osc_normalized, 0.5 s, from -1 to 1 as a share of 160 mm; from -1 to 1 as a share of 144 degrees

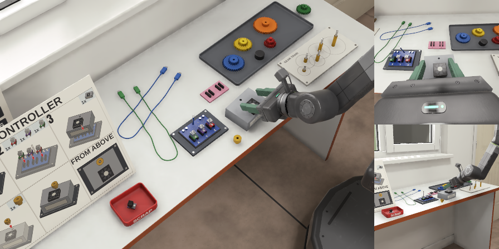R 509 201 824, 82 -8 -57, -8 -100 3, 58. Camera 64 1062 1980, 37 -47 -80, -79 -61 0

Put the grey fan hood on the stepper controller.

[-0.016, -0.039, -0.018, 0.007, 0.001, 0.002, -0.06]
